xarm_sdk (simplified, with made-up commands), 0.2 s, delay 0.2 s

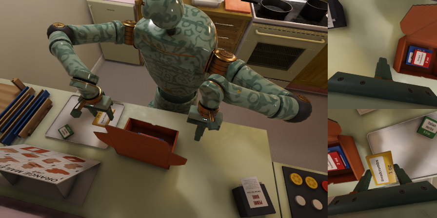R 567 -115 108, -2 1 -100, 25 -97 -2, 63. L 480 276 139, 33 7 -94, 20 -98 0, 0. Base. Camera 789 273 711, -52 -24 -82, -47 88 4
right.set_servo_cartesian([566.6, -115.3, 107.8, -179.1, 0.8, 14.4])
right.set_gripper_position(490)
left.set_servo_cartesian([480.2, 275.6, 139.4, 180.0, -20.0, 11.6])
left.set_gripper_position(0)
base.move(0.0, 0.0, 0.0)

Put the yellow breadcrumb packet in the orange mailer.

right.set_servo_cartesian([561.3, -17.1, 109.0, -179.0, 0.8, 13.0])
right.set_gripper_position(475)
left.set_servo_cartesian([480.1, 275.7, 139.5, 179.9, -20.0, 11.6])
left.set_gripper_position(4)
base.move(0.0, 0.1, 0.0)
